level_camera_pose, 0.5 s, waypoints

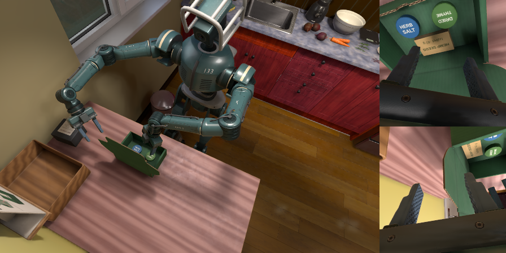R -370 849 449, 44 76 -48, 64 11 76, 60. L -120 906 422, -23 96 -15, 54 0 -84, 63. Base. Camera 1047, 8 85 52, 100 -9 0
R408712362544576452564511576060 L470727356477596485554500416063 B500500500

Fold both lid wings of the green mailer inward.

L492716334468595495508498400060
